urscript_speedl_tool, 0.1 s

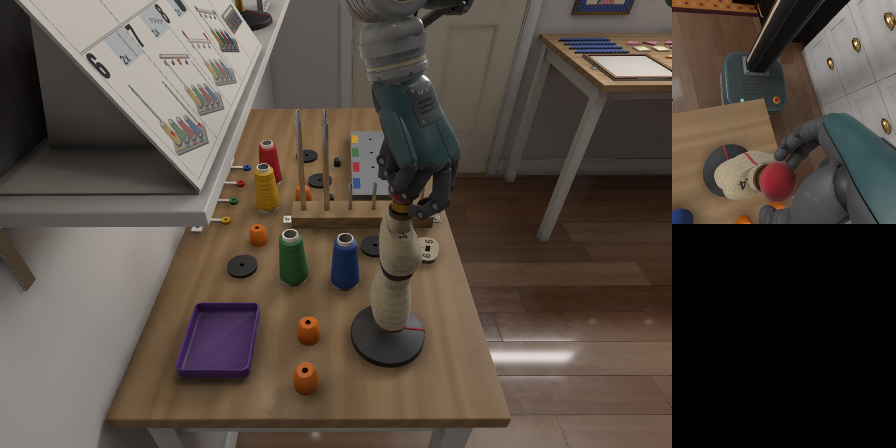R 79 294 427, -21 95 24, 63 32 -71, 45, tips 15 17 125, 24 77 126, 6 76 125, -10 40 66, -22 39 60. Base. Camera 591, 0 63 77, 100 1 0

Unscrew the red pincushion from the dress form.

speedl(in_tool([0.000, 0.000, 0.000, -0.03, 0.65, 1.98]), a=5)
rq_move(136)
set_thumb([0.000, 0.000, 0.000])
set_index([0.000, 0.000, 0.000])
set_middle([0.000, 0.000, 0.000])
set_ring([0.000, 0.000, 0.000])
set_little([0.000, 0.000, 0.000])
set_base([0.000, 0.000, 0.00])
